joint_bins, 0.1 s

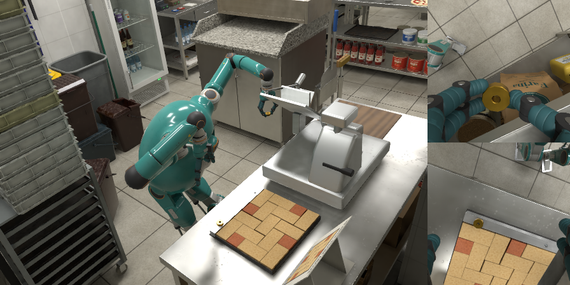R joints 134 117 -65 128 131 -115 -40, 271 -359 262, 0 0 -100, 0 100 0, 126, tips 0 -75 146, 12 74 147, -12 74 147. L joints 92 111 -57 126 -70 88 74, 372 369 116, 0 0 -100, 83 55 0, 22, tips 0 19 145, 12 -19 146, -12 -21 146. Torso joints 402. Base. Camera 791 -1432 1190, -33 76 -56, 94 32 -12

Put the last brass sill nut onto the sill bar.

128 128 128 128 128 128 129 255 128 128 128 128 128 128 128 128 128 128 128 128 128 128 128 128 15 128 128 128 128 128 128 128 128 128 128 110 119 124
